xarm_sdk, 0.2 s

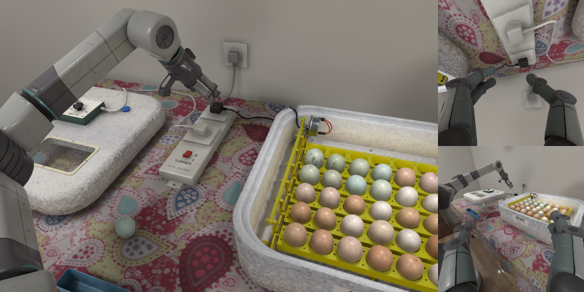R 559 -55 237, 1 99 -12, 100 -1 1, 126, tips 0 -75 146, 12 74 147, -12 74 147. L 560 779 177, 47 28 -84, -41 91 7, 51, tips 0 35 145, 12 -34 147, -12 -34 147. Camera 320 57 598, 28 73 -62, 92 -40 -5
right.set_servo_cartesian([559.4, -55.1, 237.0, 173.1, -83.3, 96.1])
right.set_gripper_position(850)
right.move_thumb(0.0, -74.9, 145.6)
right.move_index(11.5, 73.6, 146.7)
right.move_middle(-11.5, 73.6, 146.7)
left.set_servo_cartesian([560.0, 779.4, 176.9, 175.3, 32.8, -158.4])
left.set_gripper_position(347)
left.move_thumb(0.0, 34.9, 145.3)
left.move_index(11.5, -33.7, 146.8)
left.move_middle(-11.5, -33.7, 146.8)

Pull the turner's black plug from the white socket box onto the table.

right.set_servo_cartesian([559.1, -55.2, 237.2, 172.4, -83.3, 96.9])
left.set_servo_cartesian([586.0, 813.0, 151.7, 177.7, 30.3, -148.1])
left.move_thumb(0.0, 35.5, 145.9)
left.move_index(11.5, -33.6, 147.0)
left.move_middle(-11.5, -33.6, 147.0)
